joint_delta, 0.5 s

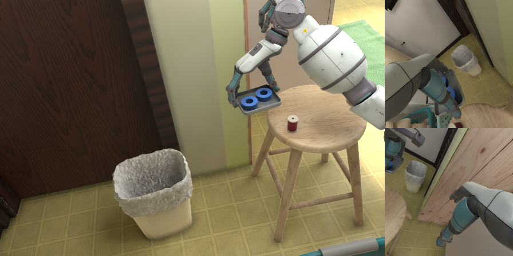R joints 47 52 -16 138 32 -88 44, 596 -266 662, 0 0 -100, 100 0 0, 119, tips 21 -14 152, 30 130 154, 6 130 155. L joints 60 0 -30 111 -25 -110 35, 712 39 606, -7 17 -98, -93 -36 0, 119, tips 21 12 152, 30 -127 154, 6 -126 154. Torso joints 214. Camera 731 880 1281, 16 -71 -69, -99 -9 -14

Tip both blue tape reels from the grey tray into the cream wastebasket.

L618489550325532553521485t500474505i499516503m500509500
